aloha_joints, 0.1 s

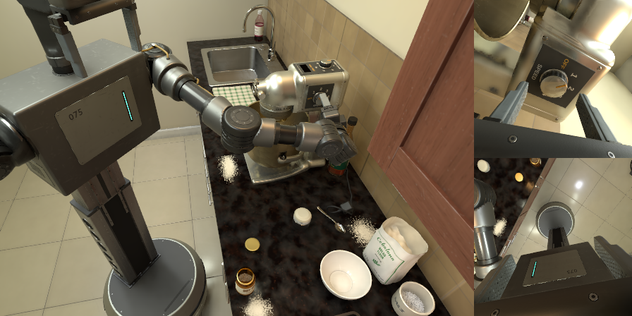R joints 155 6 -116 80 82 115 -37, 315 -40 701, 0 0 -100, 0 -100 0, 110. L joints 81 -15 89 55 37 84 58, 553 528 367, -58 81 4, -18 -18 97, 68. Torso joints 921. Camera 780 -326 933, -40 59 -70, 83 56 0
[1.413, -0.263, 1.552, 0.968, 0.640, 1.468, 1.010, 0.62, 2.705, 0.110, -2.024, 1.401, 1.435, 2.013, -0.652, 1.00, 0.921]

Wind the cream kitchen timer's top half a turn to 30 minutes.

[1.376, -0.277, 1.472, 1.059, 0.670, 1.357, 0.999, 0.62, 2.703, 0.108, -2.024, 1.398, 1.434, 2.013, -0.653, 1.00, 0.921]
